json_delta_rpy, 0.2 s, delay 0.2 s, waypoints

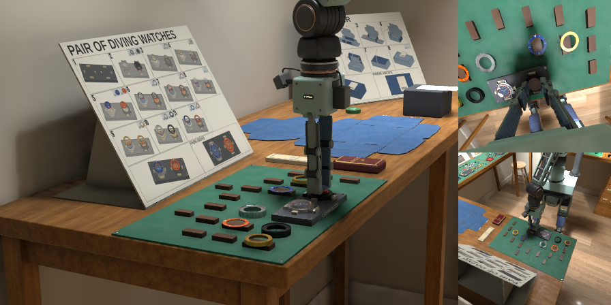R 457 -16 46, 0 -1 -100, -9 -100 1, 31. Base. Camera 89 1231 399, 39 -89 -23, -92 -39 -2

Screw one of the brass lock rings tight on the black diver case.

{"arm": {"position": {"x": 0.1, "y": 0.0, "z": 0.2}, "rotation": {"roll": -0.2, "pitch": 0.3, "yaw": 0.0}, "grip": 0.28}, "base": {"forward": 0.1, "left": 0.1, "turn_left": 0.0}}
